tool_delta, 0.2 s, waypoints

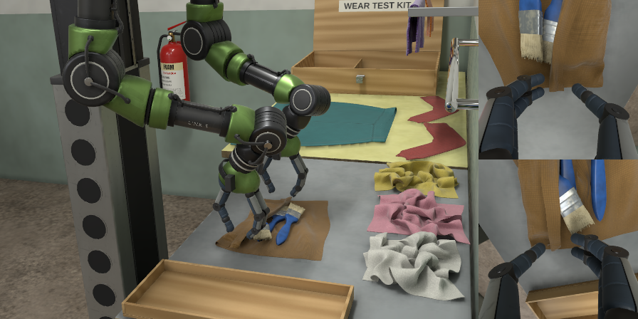R -23 559 1133, 0 100 0, 88 1 -48, 38, tips 0 -28 145, 12 27 146, -12 27 146. L 81 559 1343, 0 100 0, -95 0 32, 41, tips 0 29 145, 12 -28 146, -12 -28 147. Base. Camera 1405, -2 34 94, 100 5 0

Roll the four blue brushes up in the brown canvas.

R491495510501500501497t500501500i500498501m500498501 L497502511500500500501t500500500i500500500m500500500 B500500500
